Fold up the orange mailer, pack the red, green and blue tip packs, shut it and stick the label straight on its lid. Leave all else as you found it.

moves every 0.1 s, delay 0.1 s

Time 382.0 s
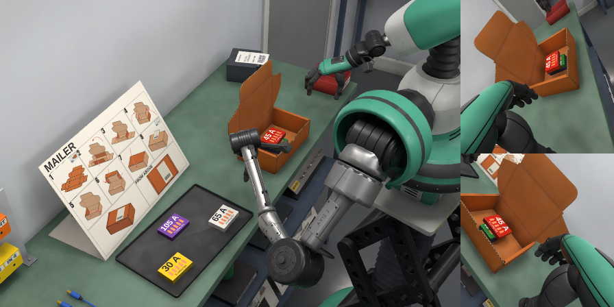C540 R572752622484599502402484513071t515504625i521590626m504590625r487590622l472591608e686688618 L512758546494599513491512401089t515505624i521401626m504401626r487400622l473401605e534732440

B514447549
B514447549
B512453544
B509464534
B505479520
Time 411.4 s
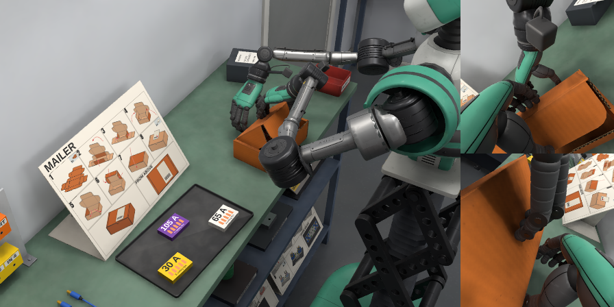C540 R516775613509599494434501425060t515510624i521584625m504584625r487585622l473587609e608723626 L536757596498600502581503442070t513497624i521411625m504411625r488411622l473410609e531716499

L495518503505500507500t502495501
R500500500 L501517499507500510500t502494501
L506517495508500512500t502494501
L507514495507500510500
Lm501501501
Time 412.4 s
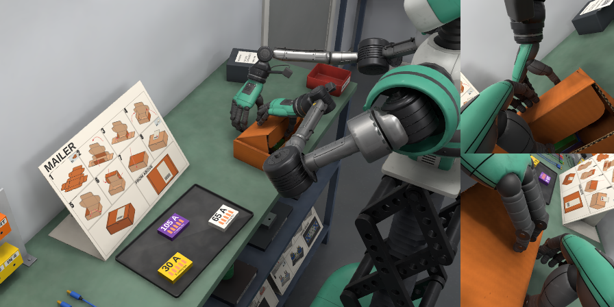C540 R516775613509599494434501425060t515510624i521584625m504584625r487585622l473587609e608723626 L535765597480597514579524443070t515495624i521410625m504409625r488413622l473415610e533721495

L504507496493502489500t501494500i500505500
L505506496490501486500
L504505497489500485500t500497500
L504506497488500484500t500495500e497494510
L504508497489501485500t500491500i499507500r500501500
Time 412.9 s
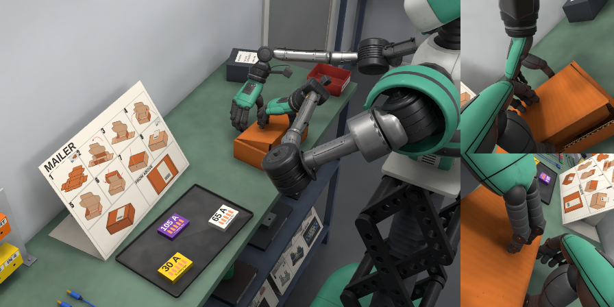C540 R516775613509599494434501425060t515510624i521584625m504584625r487585622l473587609e608723626 L537765596496600503580505441073t515495624i521408625m504405625r488413622l473417611e532719496

L504508497492500489500t500488500i499509501
L504508498495500493500t500486500m500510501r500501500
L502504499t500505500i500499500m500505501r500497500l499493498
Lt500509500i501497500
Lm500501500l499493498
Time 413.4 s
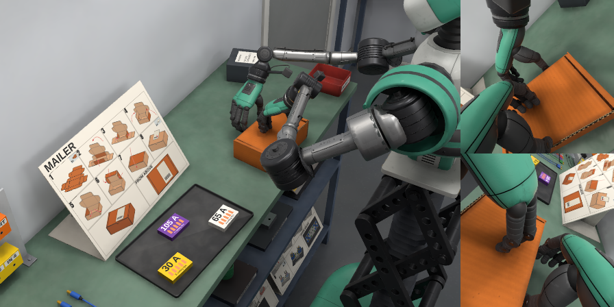C540 R516775613509599494434501425060t515510624i521584625m504584625r487585622l473587609e608723626 L538767595507600495580491441057t515485624i520414626m504411625r488414622l473416611e532718499

Li501497500m500502500
hold
L500500500500500500500
hold
Lm500499500
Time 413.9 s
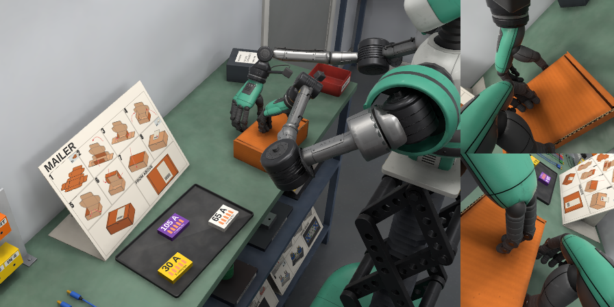C540 R516775613509599494434501425060t515510624i521584625m504584625r487585622l473587609e608723626 L538767594507600495580491441067t515494624i521412625m504413625r488411622l473411609e532718499

hold
hold
L500501500499500499500
R500501499500499500500
L500501500499501499500i500499500
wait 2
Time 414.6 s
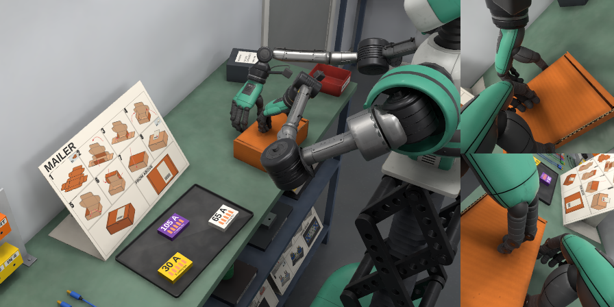C540 R516775612509599494435501424060t515510624i521584625m504584625r487585622l473587609e607723626 L538767594508600494580490440068t515494624i521411625m504412625r488411622l473411609e532718499

R498482507500501500500t500504500i500498500m500497500r500497500l500497500 L502493499t500497500i500502500m500503500r500502500l500501500
R498466513500502501500t500507500i500492500m500495500r500495500l500492500 L502484498t500492500i500508500m500508500r500508500l500506500
R501459519500505503500i500494500m500495500l500495500 L496480495501506500500t500488500i500512500m500512500r500512500l500509500
R508466521499508504500t500505500i500495500m500495500r500495500l500496500 L489484490502513501500t500489500i500512500m500512500r500512500
R516474524498513506500t500504500i500496500m500495500r500495500l500497500 L479489484504521501500t499500500i500501500m500501500r500506500l499504499
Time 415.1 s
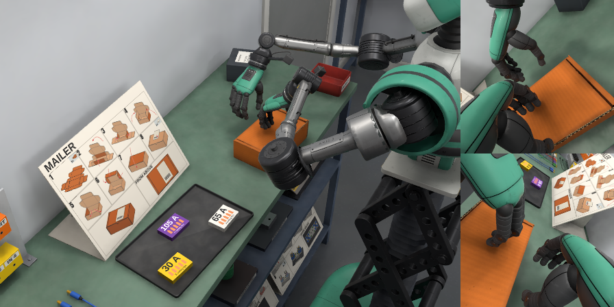C540 R515765617507600494432500426049t515515624i521578626m504580625r487581622l473580609e609721630 L538762594508600494578490438055t515488624i521418626m504419625r488418622l473418610e531716498

R521480526497517509500t500499500i500499500m500499500r500495500 L473492481506527501500t500490498i500505499m500502499r500505500l499505500
R525484527497518510500t500508499i500495499m500498499 L468495478507530501500t499500500i500503500m500502500r500502500l499500500
R525483528497518510500t500501500i500499500m500498500l500499500 L468495478507531502500t500496500i500505500m500505500r500503500l500503500
R525483528498518510500t500506500i500496500m500498500 L468496478507531502500i500501500m500500501r500501500
R525484528497519510500t501513498i500492499m500495500 L468495479507531502500t502483497i499508499m500503499
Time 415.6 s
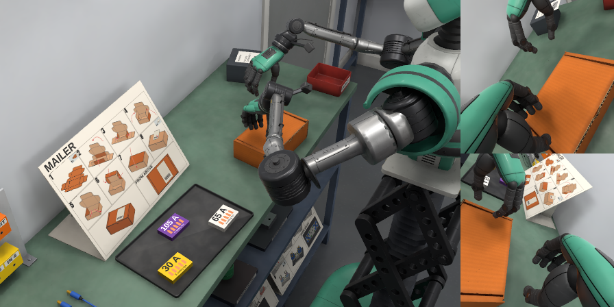C540 R525754629490599490416486447039t515521624i521574625m504576625r487575622l473577609e629727639 L525759585504600500543498410040t515481624i521426625m504426625r488426622l472423610e529708477

R525484527497519511500t500499500i500501500m500499500 L467495479507531502500t500499500i500501500m500501500
R525484527497519510500i500503500 L466495478507531502500t501493499i500504500m500504500
R524484527498518510500 L466496478507530502500t499507501i500497500m500500501
R522485526498517509500m500501500 L469496480506529501500i500498500
R515491517498511506500 L480497488504519501500m500499500
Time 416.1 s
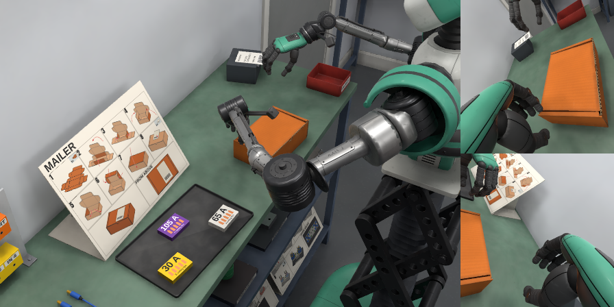C540 R536745643469595493408468477038t515521624i521574625m504574625r487575622l473577609e653730642 L509756574503599510492510401029t515474624i521430625m504429625r488427622l473425609e530702467

R506497507 L492499495502509500500
hold
R499500500500500500500 L500500500500500500500
hold
hold
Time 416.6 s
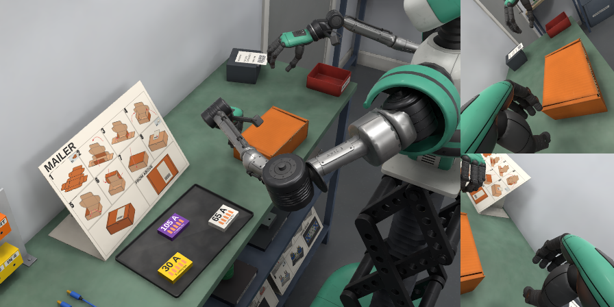C540 R540743648463593494408463487039t515520624i521574625m504574625r487575622l473577609e659730641 L504756571504599513475514404035t515478624i521428625m504428625r488427622l473425609e530703468

Rt500498501i500502501
Rt500492502i499509502m500491496r500494498l500498500
Rt500481501i497520501m501478480r501480487l502484496
Rt500474499i495523499m502471461r502465464l506466480
Rt500476498i495522497m502479456r503471455l506465462
Ri497513497m501492471r502485462l504478459
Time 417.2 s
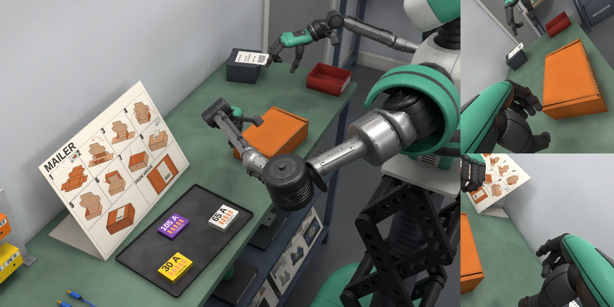C540 R540743648463593494408463487058t515499625i517596626m505547596r489546598l477551599e659730641 L504756571504599513475514404035t515478624i521428625m504428625r488427622l473425609e530703468

Rr501498481l501494472
Rt500498499m500500496
Rr500500498
R500500501500501500500t500499500r500501496l500501496
R498502507500504501500r500500498l500500498e502498502
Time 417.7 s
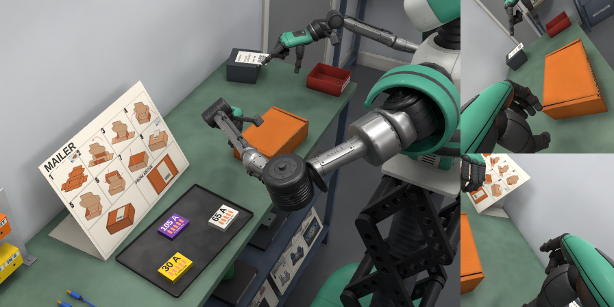C540 R540743648463593494408463487072t515488623i515606624m506544575r490539570l479538563e659730641 L504756571504599513475514404035t515478624i521428625m504428625r488427622l473425609e530703468

R494505520500509503500r500500498l500500498e502497502
R491509535500516505500r500501499l500500499e502497503
R490512548500521507500r500501499e502497503
R491514559501524510500r500501499e502496503
R494512567503525513500e503495503
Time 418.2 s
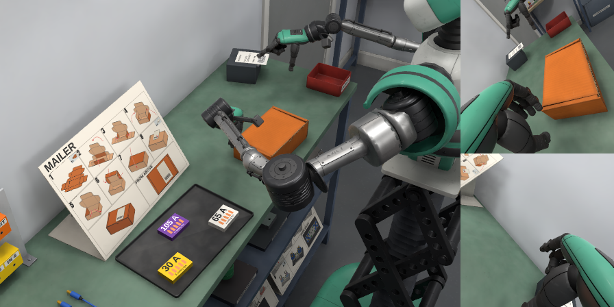C540 R536747663456590503411456508072t515488623i515606624m506544575r490540567l478539560e660729642 L504756571504599513475514404035t515478624i521428625m504428625r488427622l473425609e530703468

R499510568505523516500e503495504
R504509564506519518500e504495504
R509507555507512519500e504496503
R512506544508505518500e504496502
R515508531507499515500e503497502
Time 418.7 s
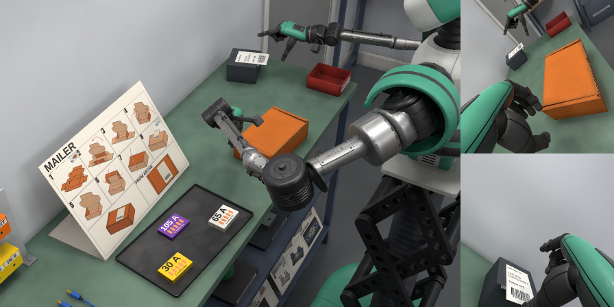C540 R536750692439575524430434529072t515488623i515606624m506544575r490540566l478539560e661725645 L504756571504599513475514404035t515478624i521428625m504428625r488427622l473425609e530703468

R516511518505494511500e503497502
R516514508503490507500e502497502
R515515501501489504500e502497502
R514513498500490502500e501497502
R511510498499492500500e501497502
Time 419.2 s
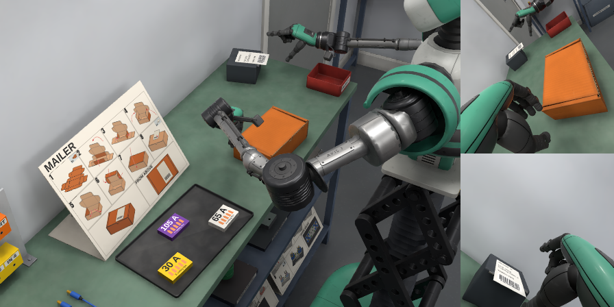C540 R543756701424561521441421516072t515488623i515606624m506544575r490540566l478539560e663724646 L504756571504599513475514404035t515478624i521428625m504428625r488427622l473425609e530703468

R506506499e500498501
hold
hold
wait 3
R500499499
hold
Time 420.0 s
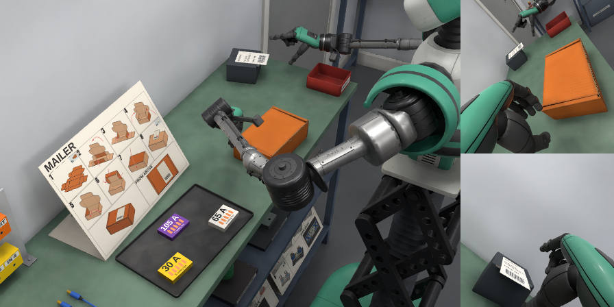C540 R545758700423562516440421513072t515488623i515606624m506544575r490540566l478539560e663723646 L504756571504599513475514404035t515478624i521428625m504428625r488427622l473425609e530703468

hold
hold
R494507502500500501500t500504501i500496501
R486515504t500510502i500491502
R481519504501500501500t500511501i500489501
R482517504501500501500t500513500i500487500
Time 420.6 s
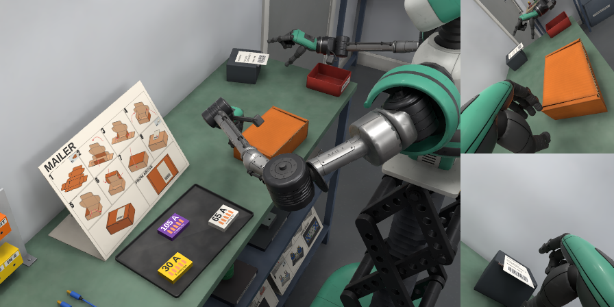C540 R542762701422561516440421513062t515494624i515599625m506544575r490540566l478539560e659724646 L504756571504599513475514404035t515478624i521428625m504428625r488427622l473425609e530703468

R489511501t500510500i500488500
R496504500t500511500i500488500
Rt500513500i500487500
Rt500512500i500488500
Rt500511500i500495500
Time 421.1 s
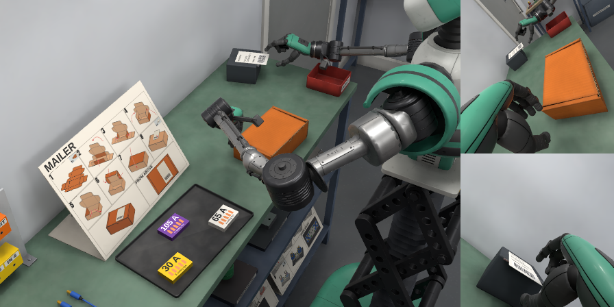C540 R538766702422560517441420512035t515512625i515579625m506544575r490540566l478539560e651727644 L504756571504599513475514404035t515478624i521428625m504428625r488427622l473425609e530703468

Rt500507500i500495500
Rt500502499i500494499m500500499r500500499
Rt501515497i502480496m500500497r500500497l500500498
Rt500499500i500499500m501500500r499500500l501500500
R497501500500500501500t501512498i501491498m500500499r500500499l501500499
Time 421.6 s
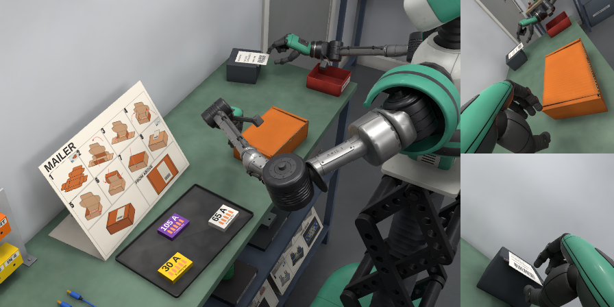C540 R538766702422560517441420512013t516525623i516564624m506544573r490540565l478539559e651727644 L504756571504599513475514404035t515478624i521428625m504428625r488427622l473425609e530703468

R489504501t499494501i498510502m500500502r500500502l500500501
R483506501500500502500i499506501r500500501l500500501
R482504502
R486501502
R492499502
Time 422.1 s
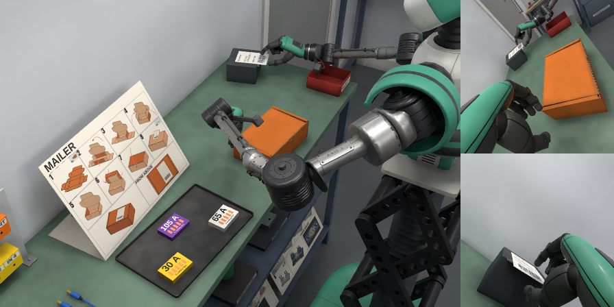C540 R532768702421559517443419513021t515522624i515572625m506543574r490540566l479539560e643727643 L504756571504599513475514404035t515478624i521428625m504428625r488427622l473425609e530703468

hold
R501500500
hold
Rt500502500i500499500
R499500500t500505500i500496500
R498500500
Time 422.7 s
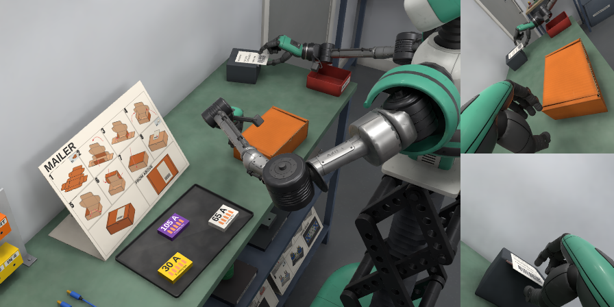C540 R531767702421559517443419513022t515521624i515572625m506544574r490540566l479539560e640727643 L504756571504599513475514404035t515478624i521428625m504428625r488427622l473425609e530703468

Rt500504500i500496500
Rt500503500i500495500
Rt500503500
Rt500503500i500495500
Rt500503500i500495500
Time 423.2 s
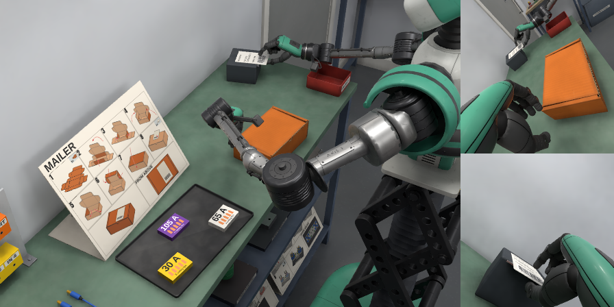C540 R530768702421559517443419513012t515527624i515566625m506543574r490540566l479539560e639726643 L504756571504599513475514404035t515478624i521428625m504428625r488427622l473425609e530703468

Rt500504500i500495500
Ri500495500
Rt500504500i501495500
Rt500504500i501495500
Rt500504500i501495500
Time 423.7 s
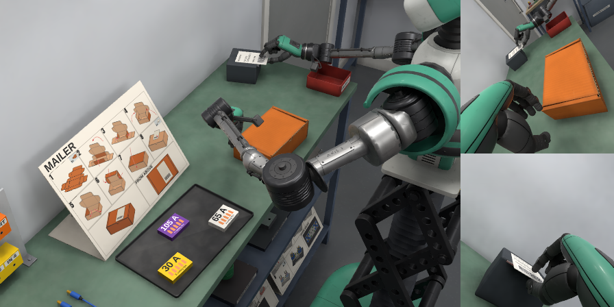C540 R530768702421559517443419513004t515532624i516559626m506543574r490540566l479539560e639726643 L504756571504599513475514404035t515478624i521428625m504428625r488427622l473425609e530703468

Rt500504500i500495500
Rt500504500i500495500
Rt500504500
Rt500501500
Rt500505498i501492497m500500499r500500499l500500499
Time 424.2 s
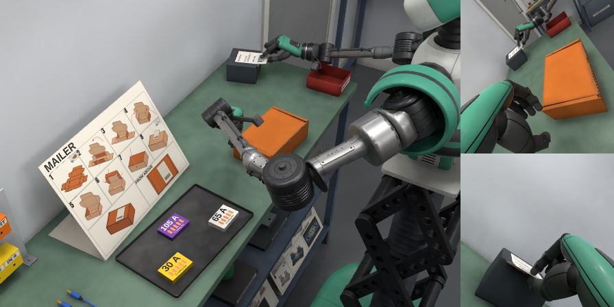C540 R531767702421559517443419513000t515537624i516554626m506543574r490540566l479539560e639726643 L504756571504599513475514404035t515478624i521428625m504428625r488427622l473425609e530703468

R500498500501500501500t501509496i502487495m500500497r500500497l501500497
R502493500501500503500t501512495i502486494
R505488499501500506500t501511496m500500497r500500497
R509482498501500509500i502488495m500500497r500500497l501500497
R512478497502500511500m500500497
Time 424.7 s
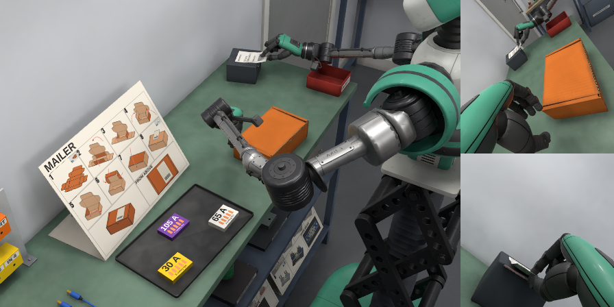C540 R531765702419555517446417512000t515540623i517550625m506544571r490540563l479539557e640727642 L504756571504599513475514404035t515478624i521428625m504428625r488427622l473425609e530703468

R514475497503500513500m500500497r500500497
R515473497503500513500m500500497r500500497l500500498
R514472497503500514500m500500497l500500498
R512471497503499514500
R511471498503499514500t502510497m500500497r500501498l500501498
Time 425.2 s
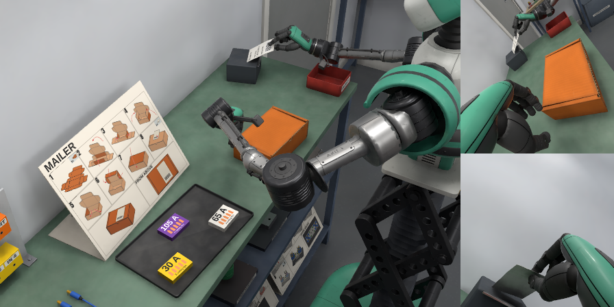C540 R537753701410539519462408508000t515540623i517550625m506544567r490540559l479539554e649730641 L504756571504599513475514404035t515478624i521428625m504428625r488427622l473425609e530703468

R509474498503500512500
R505485499501500508500
R501495499m500501498r500501499l500501499
hold
hold
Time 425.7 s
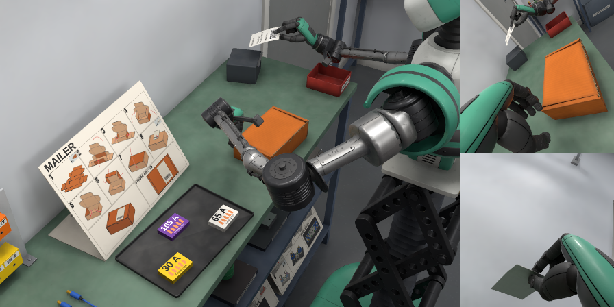C540 R541742700404521520480402504000t515540623i517550625m506544564r490541557l479540552e650732639 L504756571504599513475514404035t515478624i521428625m504428625r488427622l473425609e530703468

Rr499501499l500501500
B498504499
B495512497
B491522493
B487531491
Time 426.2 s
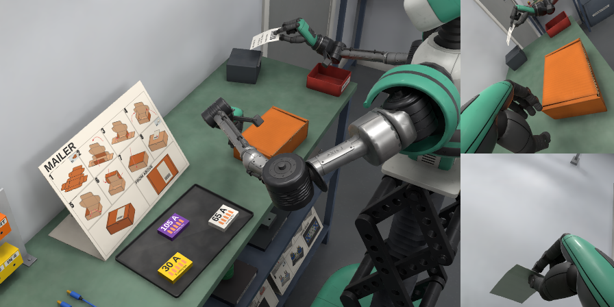C540 R541743700404521520480402505000t515540623i517550625m506545563r490542556l478542551e650732637 L504756571504599513474513404035t515478624i521428625m504428625r488427622l473425609e529703466

B484539489
B482544488
B481545486
B481544487
B483541488
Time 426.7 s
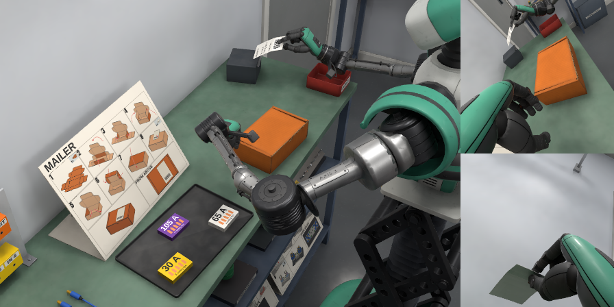C540 R543742684405521523480402505000t515540623i517550625m506545563r490542556l478542551e651732616 L502756556504599513471514405035t515478624i521428625m504428625r488427622l473425609e523703450

B486535490
B489526492
B493516496
hold
hold
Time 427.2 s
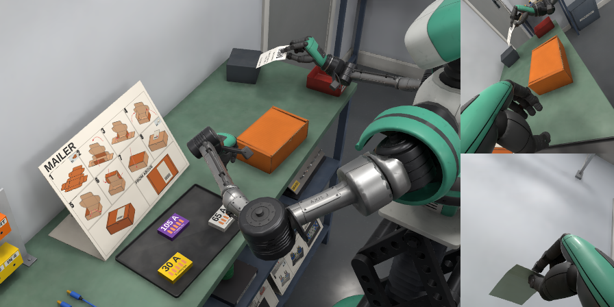C540 R545741667406521527480402506000t515540623i517550625m506545563r490542556l478542551e650732599 L499756541505599513468514406035t515478624i521428625m504428625r488427622l473425609e517703437

hold
hold
hold
hold
hold
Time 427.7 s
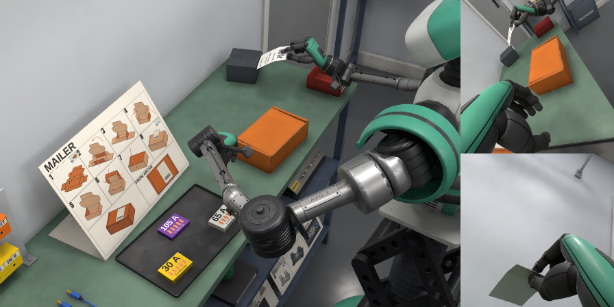C540 R545742668406521527480402506000t515540623i517550625m506545563r490542556l478542551e650732599 L499756542505599513468514406035t515478624i521428625m504428625r488427622l473425609e517703436

hold
Rt503510496i502490496r500501500
hold
hold
Re502497503
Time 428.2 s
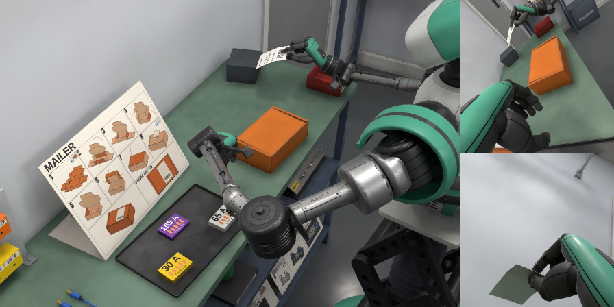C540 R545742668406521527480402506000t515540623i517550625m506545563r490542556l478542551e650732599 L499756542505599513468514406035t515478624i521428625m504428625r488427622l473425609e517703436

Re504492507
Re505489510
Re504488511
Re504488510
R499501490499501500500 L501500505500501500500
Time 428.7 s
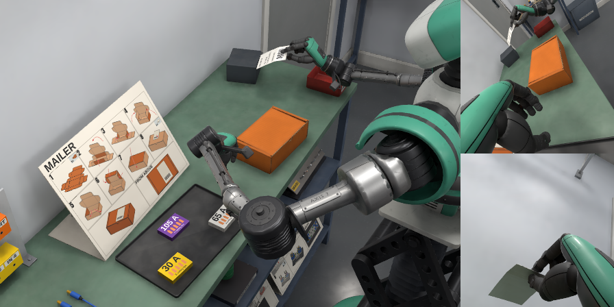C540 R545742668406521527480402506000t516540623i517550625m506545562r490543556l478542551e652728602 L499756542505599513468514406035t515478624i521428625m504428625r488427622l473425609e517703436

R498503468498504501500 L504501514499504501500
R498504449498507501500 L507502523498506501500
R498503442498508501500 L508501527497506502500
R498502442498508501500 L507501528497506502500
R497503442497507502500 L507501528497506502500
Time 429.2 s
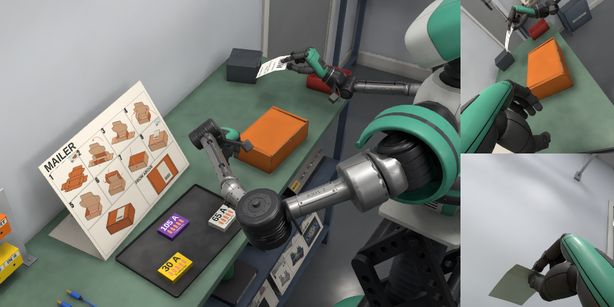C540 R544743654408521533481402509000t516540623i517550625m506545562r490543556l478542551e662734595 L501757548505599511463512408035t515478624i521428625m504428625r488427622l473425609e516705445

R497503442497507502500e509527452 L507502527497507501500
R496503443498508502500e504525449 L507502527498507502500
R497503443498508502500e500522445 L507502527498506502500
R497503443498508502500 L507502527498506502500
R497502443498507502500 L507501527497506502500
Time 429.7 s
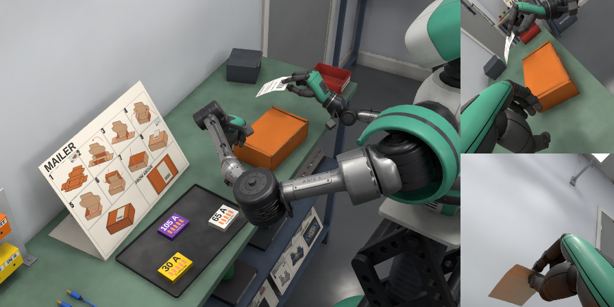C540 R543745624413521545486402517000t516540623i517550625m506545562r490543556l478542551e666747570 L505758563503600505451506413035t515478624i521428625m504428625r488427622l473425609e515706461

R497502443497507502500e497508452 L508502527497507502500
R496504447497507502500e499504467 L507502526498506501500
R495507455498506501500e498502482 L506501523498505501500
R493511470499504501500t503510497e495501497 L504501517499504501500
R491517489e491501512
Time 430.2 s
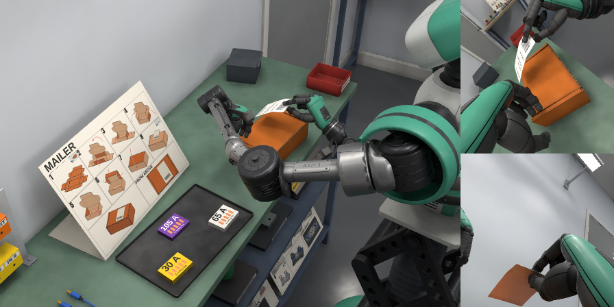C540 R542747597419521555491403523000t516540623i517550625m506545562r490543556l478542551e665752548 L508759575501600500442501418035t515478624i521428625m504428625r488427622l473425609e518705478

R491517502e490501519 L500500502
R494511505500500500500e494501513
hold
hold
hold
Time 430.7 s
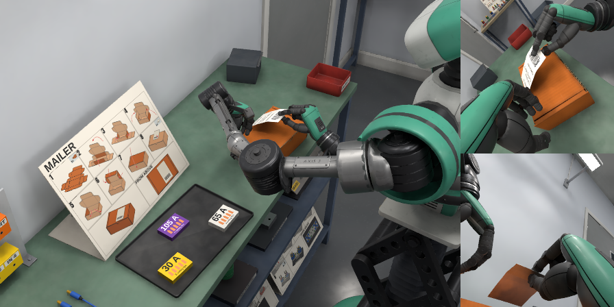C540 R538753595420520556492403524000t516540623i517550625m506545562r490543556l478542551e662752553 L508759577500600500441500420035t515478624i521428625m504428625r488427622l473425609e518704481

hold
R499504501
R498509501
R499512500499500498500
R501512499497500496500 L501500501
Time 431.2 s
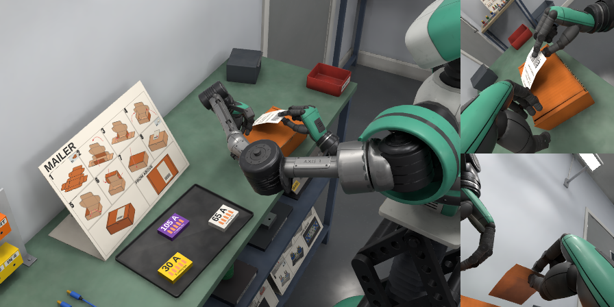C540 R538755596420520556492403524000t516540623i517550625m506545562r490543556l478542551e661752553 L508759577500600500441500420035t515478624i521428625m504428625r488427622l473425609e518704481

R504512498495500493500e507499497 L504500504
R505512497494500492500e510498498 L508500510
R504511497494500491500e509498495 L515501521
R503509498494500492500e506499490 L522503531
R502506499496500494500e504500493 L527505536
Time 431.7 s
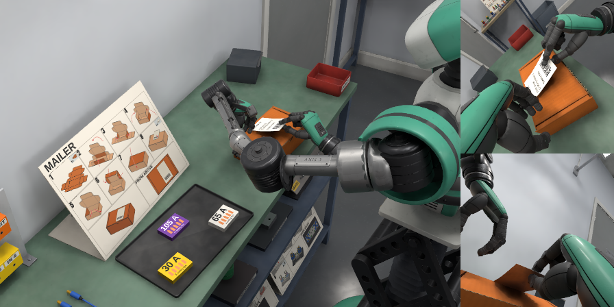C540 R540761594423533554481407531000t516540623i517550625m506545562r490543556l478542551e664752552 L511759581501600500441501419035t515478624i521428625m504428625r488427622l473425609e520704485

R502505499497500496500e503500498 L527506537
L526506536
L525507534500500501500
Rt504510497 L519510526
L512513516e516496520
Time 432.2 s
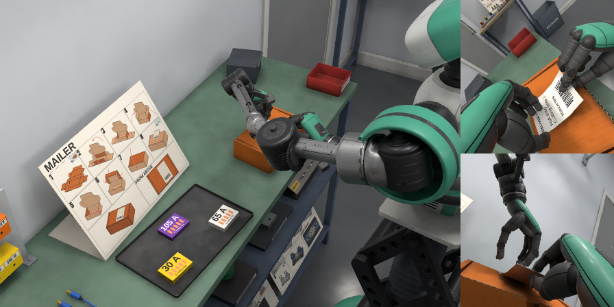C540 R540764594425541552476410535000t516540623i517550625m506545562r490543556l478542551e665751550 L524762599501600500441500420035t515478624i521428625m504428625r488427622l473425609e530704502

L504515507e509497511
L501513502e505498506
L499509500
hold
hold
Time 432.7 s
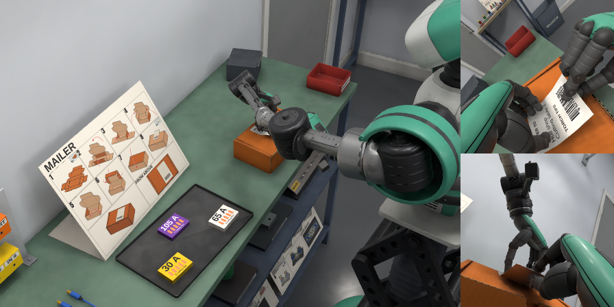C540 R540764594425541553476410535000t516540624i517551625m506545562r490543556l478542551e665751550 L528768603500600500441500420035t515478624i521428625m504428625r488427622l473425609e535702508

Lt500501501
hold
Rt502505498i501495498
Rt500499500i500499500
Ri500501500
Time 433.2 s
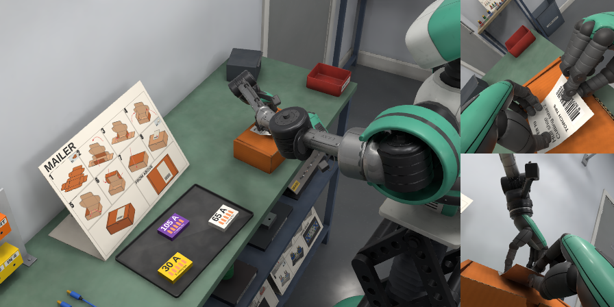C540 R540764594425541552476410535000t516540624i517551625m506545562r490543556l478542551e665751550 L528768604500600500441500420035t515478625i521428625m504428625r488427622l473425609e536702509

Rt500498500i500502500 Lm499499501
Rt500498500 Lt500501500
Rt500497500i499503500 Lm499498501
Rt500490500i498511500m500499504r500499502l501498502 Lt500501500
Rt500485500i498514500m500499506r500498506l501497503
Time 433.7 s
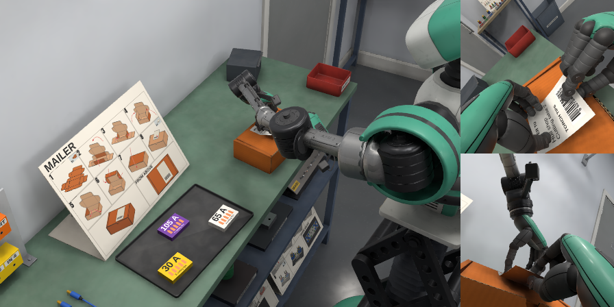C540 R540764594425541552476410535000t516537624i517553625m506545562r490543556l478542551e665751550 L528768604500600500440500420035t515479625i521428625m504428625r488427622l473425609e536702509

R499500500t500484500m500499504r500499505l501498505
Rt500488500m500500507r500499503 Lm500497501
Rr500500502 Lt500501500
Rm500500505r500500502l500500502
Rt501497500r500500502
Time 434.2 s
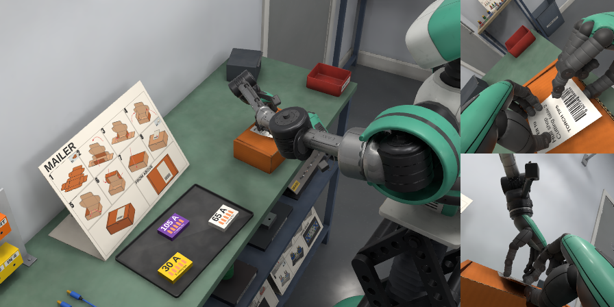C540 R540764594425540553476410535019t514521624i516567625m506543571r490541562l479539556e665751550 L528768604500600500440500420036t515479625i521428625m504428625r488427622l473425609e536702509

Rt502498500m500500502r500500502l500500502 Lm500497501
R503500497t502499501r500500502
R509500493t502500501l500500502
R515499489t502501501 Lm500497501
R517499487t501502500r500499501
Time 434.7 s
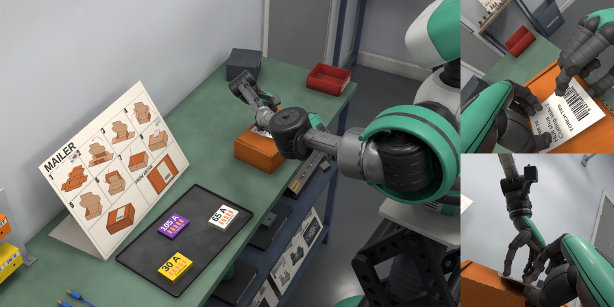C540 R542764593425540553476410535019t516521625i516567625m507543574r490541565l478539559e666751550 L528768604500600500441500420037t517479624i521428625m504428625r488427622l473425609e536702509

R519495486t500502500 Lt498500500
R520490485t500502500l501500500
R516489488t499503500
R508494494t499503500
Rt499503500
